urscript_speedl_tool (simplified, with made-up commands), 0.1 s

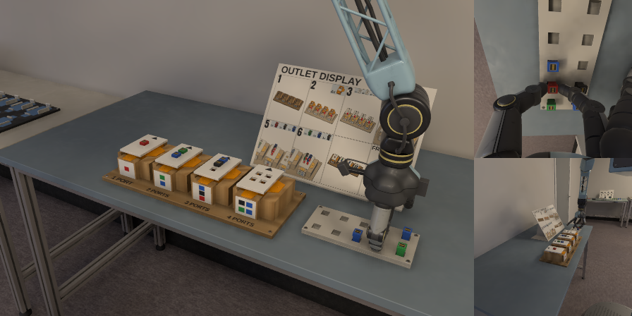R 300 538 709, 2 100 4, 50 -5 87, 17, tips 0 -22 176, 30 124 157, 0 19 178, -30 124 157. Camera 577, 1 46 89, 100 -1 0

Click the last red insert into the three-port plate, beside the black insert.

speedl(in_tool([0.000, 0.000, 0.000, 0.00, 0.00, 0.00]), a=5)
rq_move(255)
set_thumb([0.000, 0.020, -0.010])
set_index([0.000, -0.020, 0.015])
set_middle([0.000, -0.025, -0.015])
set_ring([0.000, -0.023, 0.017])
